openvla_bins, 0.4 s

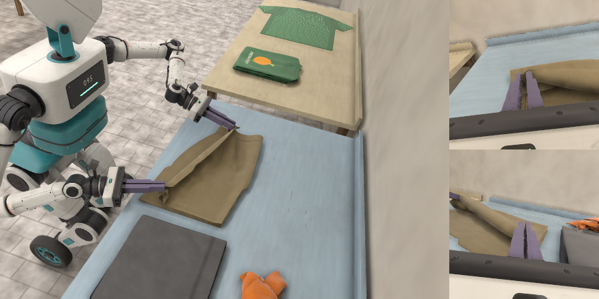R -200 116 1047, 99 1 12, 8 67 -74, 3. L 27 -97 1309, 88 48 4, -29 61 -74, 10. Base. Camera 1668, 12 -74 -66

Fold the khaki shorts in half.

125 128 129 128 128 128 1 126 128 128 128 128 128 12 128 128 128
